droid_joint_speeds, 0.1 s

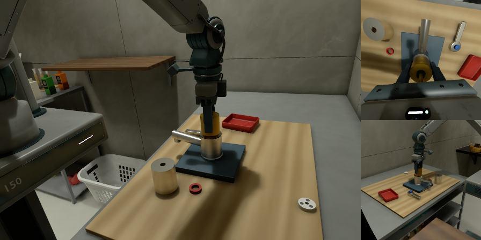R joints 4 48 51 104 -48 52 -123, 486 275 131, 0 0 -100, -23 97 0, 50. Torso joints 584. Base. Camera 681 -249 392, -43 81 -40, 90 43 -10

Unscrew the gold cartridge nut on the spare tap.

[0.02, -0.01, 0.01, 0.02, 0.00, -0.01, -0.04, 0.44, -0.001, 0.000, 0.000, 0.00]
